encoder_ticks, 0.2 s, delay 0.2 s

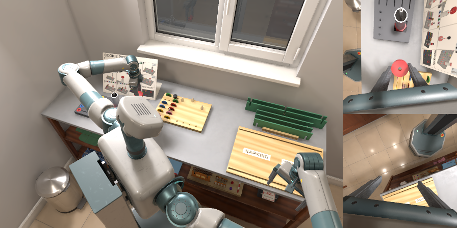R joints 106 71 -92 122 -79 98 -129, 469 -393 333, 0 0 -100, 0 100 0, 128. L joints 80 99 -88 115 -92 81 153, 370 603 193, 1 0 -100, 69 72 0, 57. Torso joints 721. Base. Camera -101 -451 1330, 36 53 -77, 80 -60 -4
3250,2856,996,3434,1149,3160,586,128,2955,3171,1042,3362,996,2971,3792,57,721,0,0,2048

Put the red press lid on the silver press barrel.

3249,2855,995,3433,1147,3159,585,128,2998,3284,1052,3280,1029,3021,3803,47,722,0,0,2048
